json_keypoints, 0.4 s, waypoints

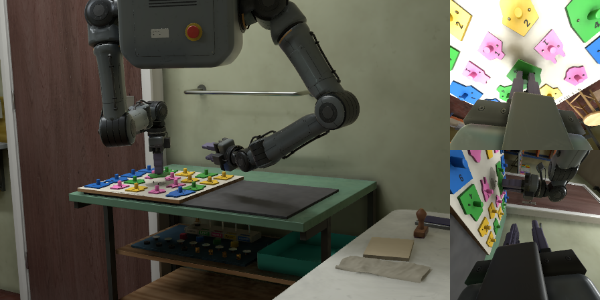R 264 9 156, 62 78 0, -25 19 95, 30. L 357 218 73, 1 -1 -100, -98 -22 -1, 12. Base. Camera -1808 -546 503, 96 23 -16, 23 -97 -3
{"right": {"points": [189.5, -85.5, 155.5, 270.1, 3.8, 132.2, 257.8, 13.3, 179.6]}, "left": {"points": [355.4, 219.3, 192.8, 340.9, 214.5, 72.7, 372.4, 221.5, 73.0]}, "base": [0.0, 0.0, 0.000]}

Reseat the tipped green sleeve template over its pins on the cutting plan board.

{"right": {"points": [189.7, -84.6, 155.4, 270.0, 5.0, 132.0, 257.7, 14.5, 179.4]}, "left": {"points": [354.8, 230.4, 177.7, 345.1, 228.8, 57.7, 365.0, 231.3, 57.7]}}
